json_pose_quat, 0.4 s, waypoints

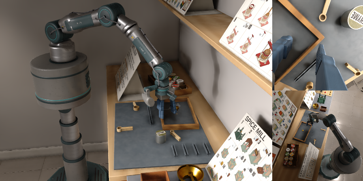R 560 -425 82, 0 1 -100, -93 -37 -1, 62. Base. Camera 321 -1683 847, 8 90 -43, 99 -10 -4
{"arm": {"position": [0.560, -0.425, 0.082], "rotation": [0.005, -0.828, 0.560, 0.003], "gripper": 0.062}, "base": [0.000, 0.000, 0.000]}

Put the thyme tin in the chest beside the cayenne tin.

{"arm": {"position": [0.502, -0.556, 0.081], "rotation": [0.004, -0.774, 0.633, 0.002]}}
